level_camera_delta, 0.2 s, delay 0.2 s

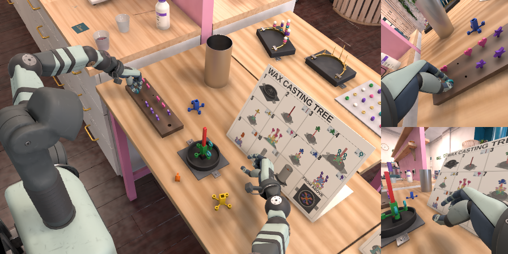R 195 1017 721, -59 52 62, 52 -34 78, 17, tips 13 19 105, 13 59 105, 5 37 62, -8 34 56. L -191 1054 1085, 14 98 -15, -75 1 -66, 0, tips 12 -33 105, 13 -47 106, 5 -37 62, -8 -34 55. Base. Camera 1093, 1 76 65, 100 -1 0

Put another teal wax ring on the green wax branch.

R500500500500500500499t500500500i500500500m500500500r500500500 L504485495500500500501t501490497i502511497m500500498r500500498 B500500500
